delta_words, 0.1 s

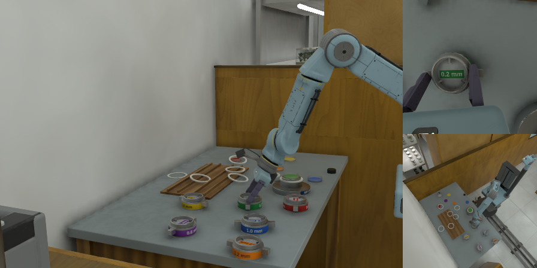R 145 464 1389, -54 84 4, 7 0 100, 72. Base. Camera 505, 0 19 98, 100 2 0

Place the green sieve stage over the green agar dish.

R right 0 close 22 B500500500
